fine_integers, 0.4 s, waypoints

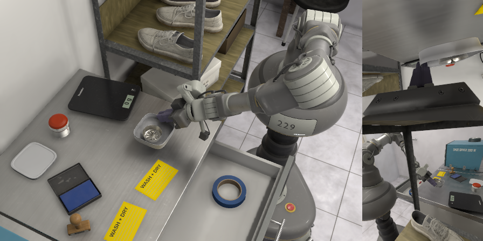R 260 -408 941, -13 -78 -61, 98 -20 5, 2. Camera 1103 -125 2010, -61 -16 -77, -27 96 2
25991,-40755,94119,18726,14885,-8698,230

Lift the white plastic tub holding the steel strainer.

26409,-39965,94413,18454,15196,-8784,398
